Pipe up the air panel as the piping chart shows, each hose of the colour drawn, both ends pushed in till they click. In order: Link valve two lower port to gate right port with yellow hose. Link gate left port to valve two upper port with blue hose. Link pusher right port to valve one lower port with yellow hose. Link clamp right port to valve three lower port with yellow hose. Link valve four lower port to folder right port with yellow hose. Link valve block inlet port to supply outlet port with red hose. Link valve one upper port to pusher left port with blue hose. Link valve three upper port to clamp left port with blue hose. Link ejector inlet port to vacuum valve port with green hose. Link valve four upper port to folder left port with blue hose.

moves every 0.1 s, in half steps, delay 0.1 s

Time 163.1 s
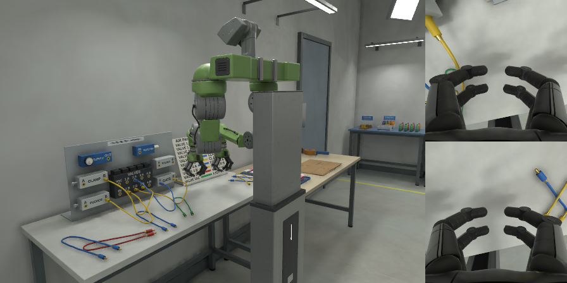C509 R517619689500600500585500552026t519479631i518521631m482521631r482479631e559559624 L476620668500600500588500547026t518521630i518479630m482479631r482521631e491545593

B488463476
B485455470
B483449466
R504500500500500500500 B481446464
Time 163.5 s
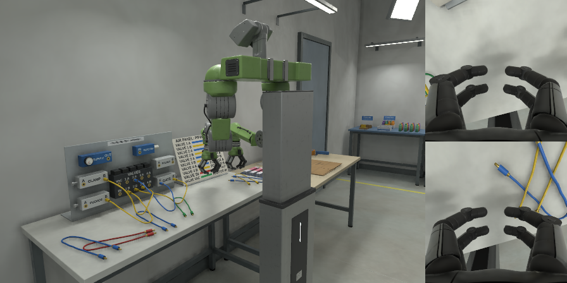C509 R546619701500600499589500545026t519479631i518521631m482521631r482479631e581559632 L504620683500600500592500540026t518521630i518479630m482479631r482521631e511545607

B481446464
B481448465
R495496494 B483452467
B486458471
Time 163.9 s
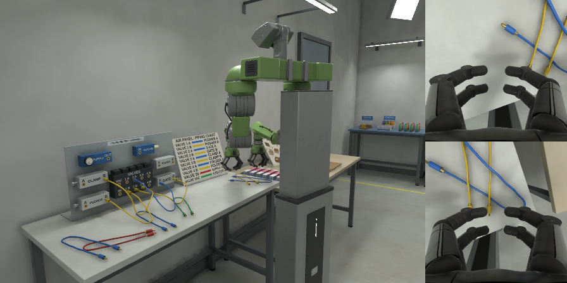C509 R577619711500600499593500536026t519479631i518521631m482521631r482479631e602559638 L534620697500600500595500531026t518521630i518479630m482479631r482521631e531545619

B489466477
B492475484
B495487491
hold
